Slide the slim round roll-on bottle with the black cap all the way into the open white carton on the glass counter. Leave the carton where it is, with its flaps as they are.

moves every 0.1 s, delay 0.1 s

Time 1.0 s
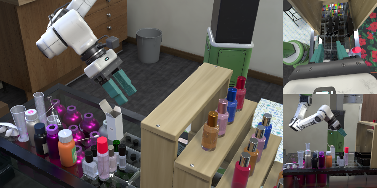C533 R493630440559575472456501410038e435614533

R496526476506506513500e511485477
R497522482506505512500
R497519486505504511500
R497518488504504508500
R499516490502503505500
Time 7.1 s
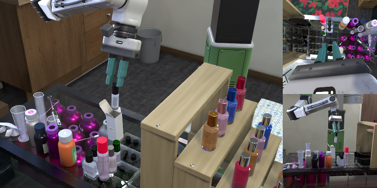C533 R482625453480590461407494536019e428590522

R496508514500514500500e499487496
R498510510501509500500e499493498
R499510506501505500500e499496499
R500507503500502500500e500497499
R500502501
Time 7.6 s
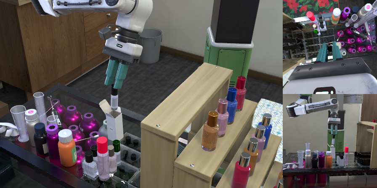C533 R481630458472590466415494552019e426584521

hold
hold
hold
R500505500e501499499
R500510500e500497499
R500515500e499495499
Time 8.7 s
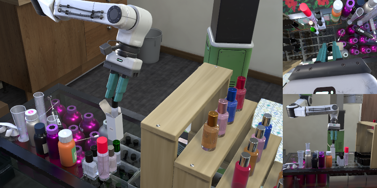C533 R481642459472590466415494553019e426586521

R500522500
R500516500
R500510500
R500506500
hold
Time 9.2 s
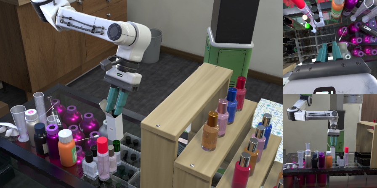C533 R480653459472590466415494552019e427591523

hold
hold
R501500500500500500510
R501500500500500500504
hold
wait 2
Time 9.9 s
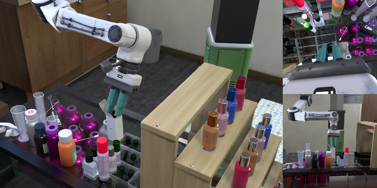C533 R480654459472590466415494552023e427591523

hold
hold
hold
R500497501
R500492501
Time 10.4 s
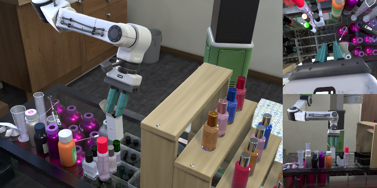C533 R481653459472590466415494552023e427591523

R500483500
R500473500
R503464503500500500540
R507457509500500500540
R512457514500500500540e499467488
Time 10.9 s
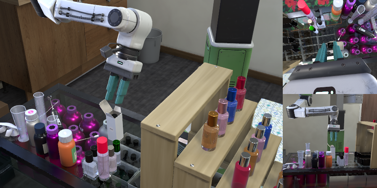C533 R481641460473590466415494552023e426586522

R514462518500500500540e500463487
R513472517500500501540e502467488
R510483512501500500540e502477492
R505491506501501500540e502486495
R502496503500501500540
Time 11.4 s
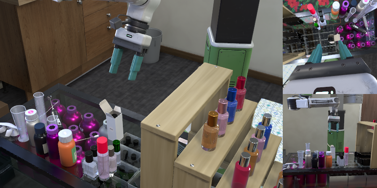C533 R487625467472590466415494552059e426571516

hold
hold
hold
hold
hold
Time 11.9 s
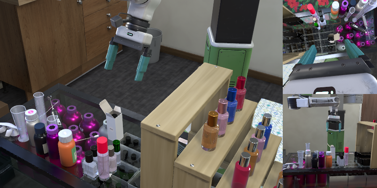C533 R488625467472590466415494553094e426570516

hold
hold
hold
hold
hold
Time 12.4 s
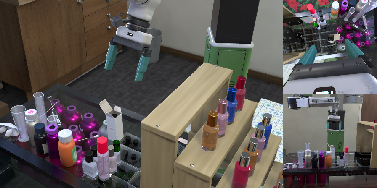C533 R488625467472590466415494553094e426570516

hold
hold
hold
hold
hold
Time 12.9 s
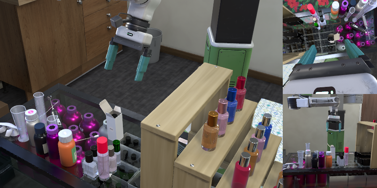C533 R488625467472590466415494553094e426570516

done
